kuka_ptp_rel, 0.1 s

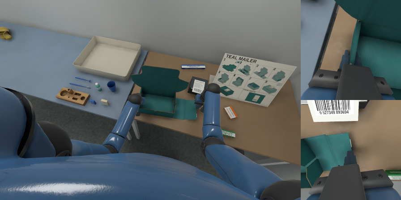R joints 1 20 71 4 -89 -4, 564 -213 847, 4 6 -100, 6 -100 -6, 0. L joints -6 0 89 -8 -61 11, 536 192 826, 48 7 -87, 6 -100 -4, 15. Torso joints 763. Base. Camera 90 14 1671, 48 11 -87, 22 -98 0

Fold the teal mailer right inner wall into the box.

R: PTP_REL {A1 0.41, A2 0.17, A3 -0.61, A4 -0.57, A5 0.31, A6 -0.47}
R: GRIP(0.2)
L: GRIP(13.8)
